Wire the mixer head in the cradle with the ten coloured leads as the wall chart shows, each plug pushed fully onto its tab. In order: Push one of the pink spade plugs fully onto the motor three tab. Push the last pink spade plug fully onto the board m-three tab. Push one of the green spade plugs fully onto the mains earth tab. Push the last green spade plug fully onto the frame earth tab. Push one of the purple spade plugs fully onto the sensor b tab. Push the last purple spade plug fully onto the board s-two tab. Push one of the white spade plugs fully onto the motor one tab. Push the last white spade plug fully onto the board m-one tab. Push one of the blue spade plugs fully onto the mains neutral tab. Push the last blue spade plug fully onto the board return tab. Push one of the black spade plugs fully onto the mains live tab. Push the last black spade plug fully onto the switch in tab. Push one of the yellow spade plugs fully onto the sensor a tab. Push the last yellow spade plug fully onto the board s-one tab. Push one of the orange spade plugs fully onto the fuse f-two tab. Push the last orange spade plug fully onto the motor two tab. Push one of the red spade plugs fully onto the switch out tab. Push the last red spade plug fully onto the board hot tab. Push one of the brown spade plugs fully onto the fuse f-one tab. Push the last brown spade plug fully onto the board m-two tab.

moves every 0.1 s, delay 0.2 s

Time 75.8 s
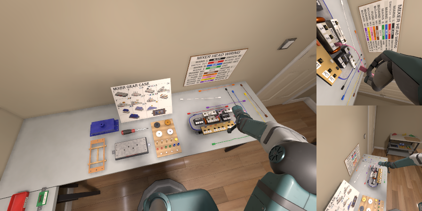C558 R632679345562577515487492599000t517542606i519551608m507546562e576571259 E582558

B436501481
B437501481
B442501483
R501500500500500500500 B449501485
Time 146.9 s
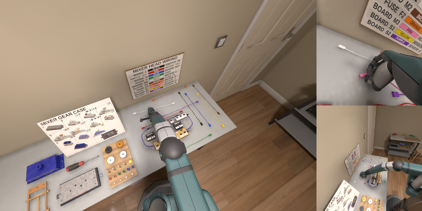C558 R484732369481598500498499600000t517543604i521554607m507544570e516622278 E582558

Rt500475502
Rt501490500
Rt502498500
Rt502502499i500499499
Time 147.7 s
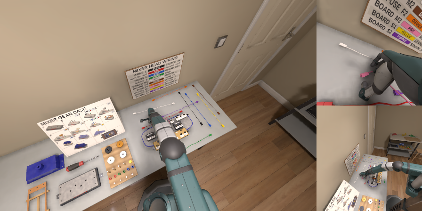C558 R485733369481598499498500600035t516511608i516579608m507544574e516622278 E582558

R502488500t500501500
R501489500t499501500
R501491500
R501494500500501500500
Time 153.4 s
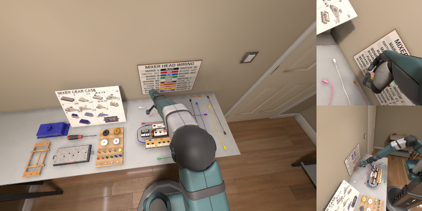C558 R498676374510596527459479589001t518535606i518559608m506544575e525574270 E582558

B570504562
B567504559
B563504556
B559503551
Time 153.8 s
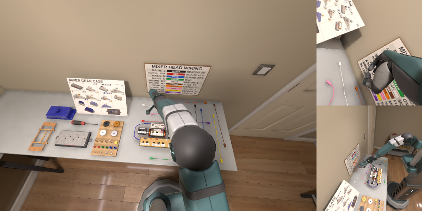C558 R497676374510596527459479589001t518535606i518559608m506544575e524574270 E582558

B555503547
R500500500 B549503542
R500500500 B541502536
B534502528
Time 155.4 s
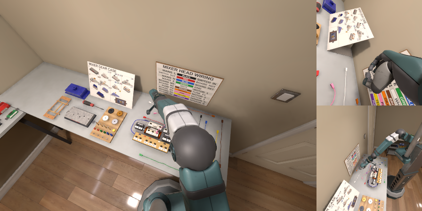C558 R498676374510596527459480589001t518535606i518559608m506544575e523574269 E582558

R502509501498503502500 B500500500
R504520502496506505500
R506532504494509508500
R507540505493512510500
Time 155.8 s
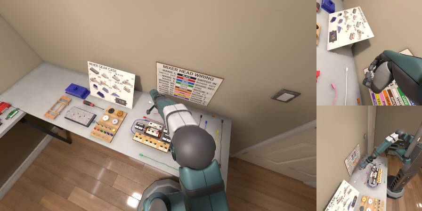C558 R499678374508597524462480590001t518535606i518559608m506544575e523575270 E582558

R509547505491514511500
R509550505491515511500
R509547505492515511500
R508541504493513509500
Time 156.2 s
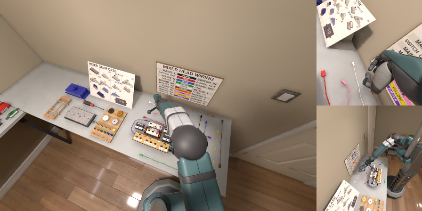C558 R501696376498599512482488598001t518535606i518559608m506544575e524588275 E582558

R507533503494511507500
R506527503495509506500
R504520502497507504500
R503514501498505503500
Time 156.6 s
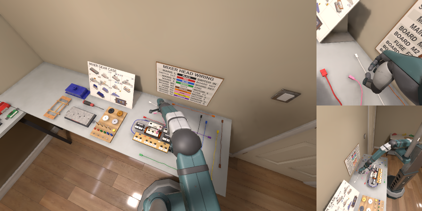C558 R504713377486599503501497600001t518535606i518559608m506544575e525604279 E582558

R502507500
hold
hold
hold
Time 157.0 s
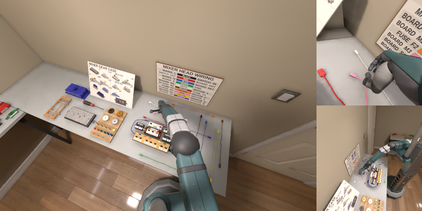C558 R505718377483598501507500600001t518535606i518559608m506544575e526611280 E582558

R498506500
R496513500500499500500
R494520499
R493524499500499500500
R495523499
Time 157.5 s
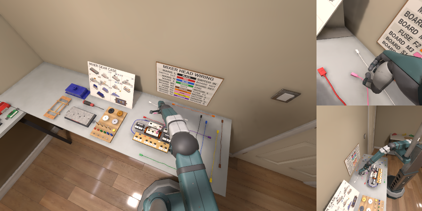C558 R504721377483598501507500600001t518535606i518559608m506544575e526614280 E582558

R497519499
R498515499
R499510500
R500505500
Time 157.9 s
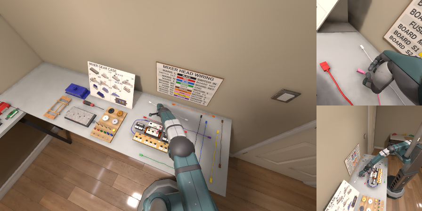C558 R502731377483598500506501600001t518535606i518559608m506544575e525627279 E582558

hold
hold
hold
R499499500
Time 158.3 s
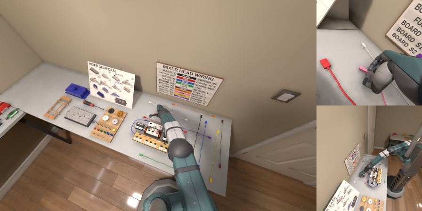C558 R502733377483598501506500600001t518535606i518559608m506544575e525628278 E582558

R498500500
hold
hold
Rt500505500i501495500
hold
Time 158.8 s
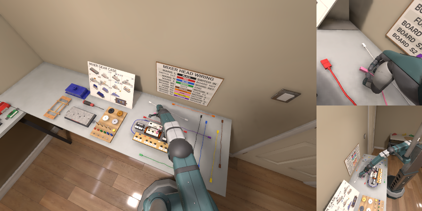C558 R501733377482598501506500600001t518535606i518559608m506544575e525629278 E582558

Rt500505500i501495500
Rt500503500i500495500
Rt500503500i500495500
Rt500504499i501495499
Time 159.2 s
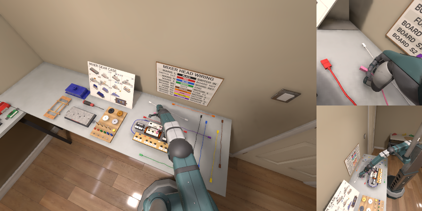C558 R501733377482598501506500600000t518540607i519555608m506544575e525629278 E582558

Rt500505499i501494498
Rt500506496i501494496m500500499
Rt502517488i503484488m500500497
Rt504525480i506477481
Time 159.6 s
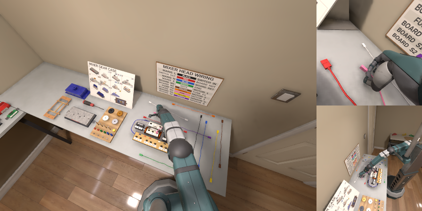C558 R501733377482598501506500600000t518540608i519553609m506544574e525629278 E582558

Rt503521484i504481485m500500497
Rt503517489i504484489m500500497
R500498500t502513491i503487491m500500497
R500493500m500500497
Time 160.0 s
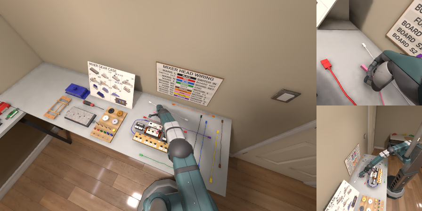C558 R501733377482598501506500600000t518542606i519552608m506544571e525629278 E582558

R501486500m500500497
R502479500m500500497
R503474500m500500497
R503474500m500500497
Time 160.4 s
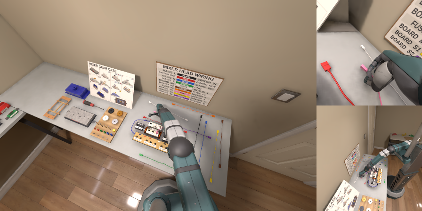C558 R501729377482598501506500600000t517541607i519552609m506544567e525625279 E582558

R504476500500501500500m500500497
R504480500m500501498
R504483500
R503487500
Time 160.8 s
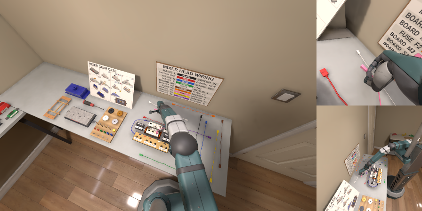C558 R503718377482598501507500600000t517541607i519552609m506544563e525611280 E582558

R503490500
R502494500
hold
hold
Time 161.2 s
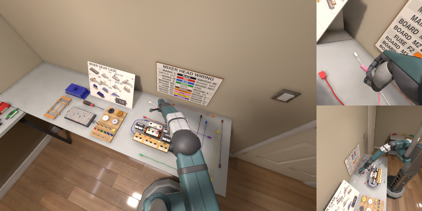C558 R504714377483598501507500600000t517541607i519552609m506545563e526608280 E582558

hold
R498506499
R497513499
R495520499
R494524499500499500500
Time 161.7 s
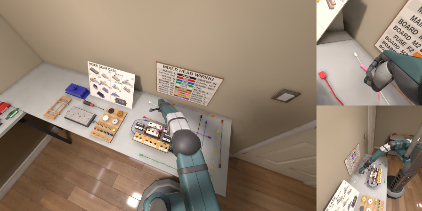C558 R504714377483598501507500600000t517541607i519552609m506545563e526608280 E582558

R495526499
R496525500
R497522500
R499517500
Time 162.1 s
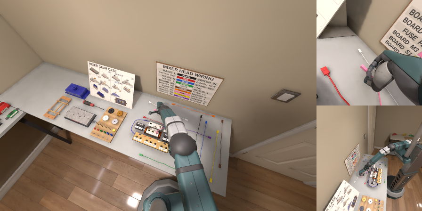C558 R502724377483598501506500600000t517541607i519552609m506545563e525618280 E582558

R500512499
R500509499
R500505500t502510494i502492494m500500502
Rt501501497i500500497m500500504
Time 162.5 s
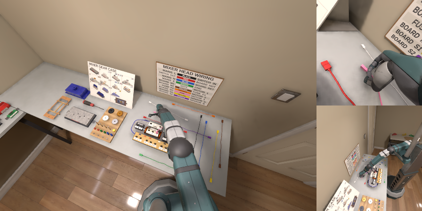C558 R501732377482598501506500600000t517541607i519552609m506545563e525627279 E582558

Rt501495500i500506499m500497508
Rt501494500i499507499m500499509
Rt501494501i499507500
Ri499503500
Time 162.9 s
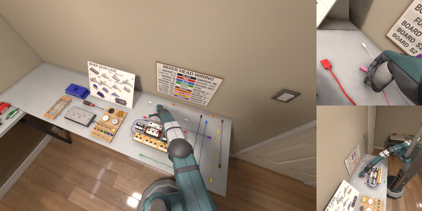C558 R501733377482598501506500600000t517540605i519554607m506544567e525629278 E582558

R501498500t500499500m500500502
Ri500499500m500500501
R501498500
hold
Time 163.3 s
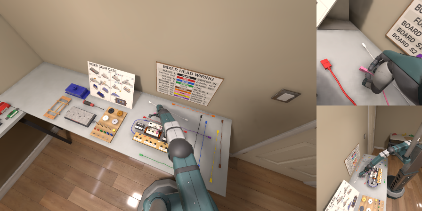C558 R501733377482598501506500600003t518534606i518560607m506544574e525628279 E582558

hold
hold
R499500499
R498500499
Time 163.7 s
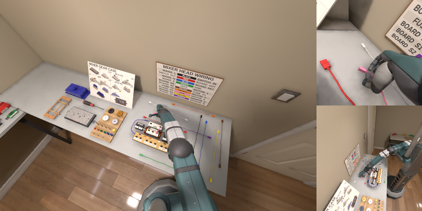C558 R502733377482598501506500600002t518534606i518560608m506543574e525628279 E582558

hold
Rt500504500i501495500
hold
hold
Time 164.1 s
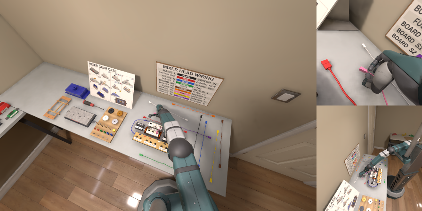C558 R501733377482598501506500600002t518534606i518560608m506543574e525628279 E582558

Rt500502500i500495500
hold
Rt500502500
Rt500498500i501495499
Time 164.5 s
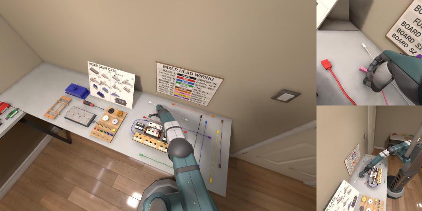C558 R501733377482598501506500600000t518538606i519554608m506543574e525628279 E582558

hold
Rt500504497i501496497
Rt502516491i503488491m500500497
Rt502519489i503486489
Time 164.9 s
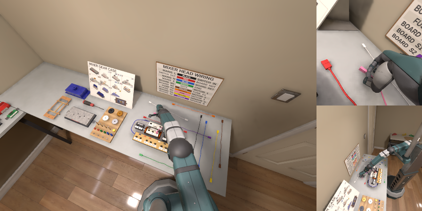C558 R501733377482598501506500600000t518537607i520550608m506543574e525628279 E582558

Rt501515492i502489492m500500497
Rm500500497
Rm500500497
R500498500i502488492m500500497
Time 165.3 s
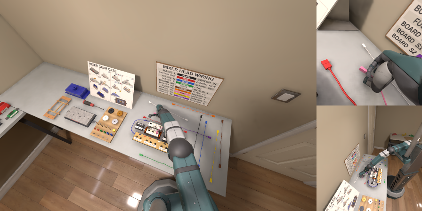C558 R501733377482598501506500600000t518539606i520550608m506544571e525628279 E582558

R500493500m500500497
R500486500i502488491m500500497
R501479500m500500497
R503475500m500500497
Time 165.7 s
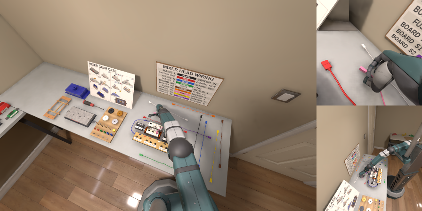C558 R501731377482598501506500600000t518539607i520551608m507544568e525626279 E582558

R504474500
R504476500m500501498
R504479500500501500500t502515491i503487491
R504483500i503487490m500501499
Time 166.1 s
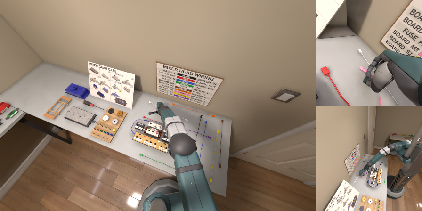C558 R502722377483598501506500600000t518539607i520551608m507544564e525615280 E582558

R503487500t502516490i503486490
R502491500t502517490
R501495500t502517489i503485489
R501498500
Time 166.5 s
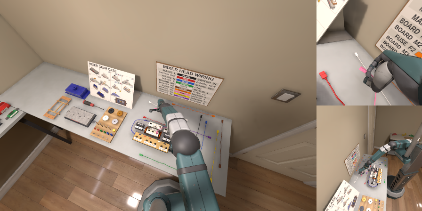C558 R504714377482598502507500600000t518539607i519551608m507545563e526607280 E582558

Rt503518488i504484488
Ri504484487
Rt503519487i504483487
Ri504483486
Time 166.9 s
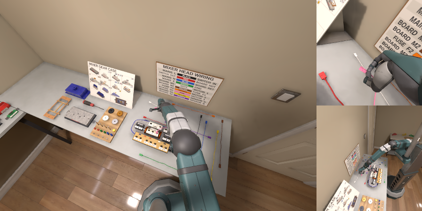C558 R504713377483598501507500600000t518539607i519551608m507545563e526607280 E582558

Rt503520486
Ri504482486
hold
Rt503521485i504482485
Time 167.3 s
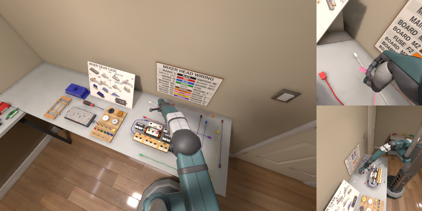C558 R504713377483598501507500600000t518539607i519551608m507545563e526607280 E582558

Ri504481485
R500495499t503522484i504481484
R499486497i505480483
R498474496t504523483
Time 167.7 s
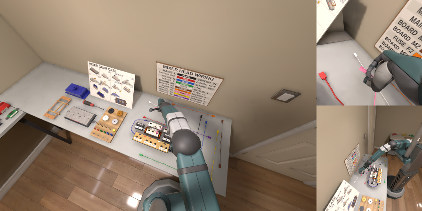C558 R504713377483598501507500600000t518539607i519551608m507545563e526607280 E582558

R498461494
R497452492500498499500t504524482i505479482
R495448488501496498500t504525481i505478481
R493451481504491495500t505527478i506476478
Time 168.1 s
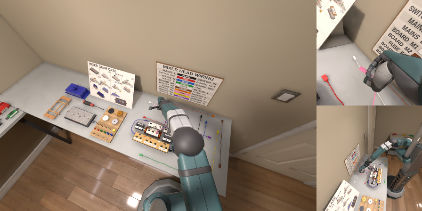C558 R504703376482598502507500600000t518540607i519551608m507545563e526596278 E582558

R491460473509484490500i506476477
R489474467512479486500
R488486466514477484500
R488494466515477483500
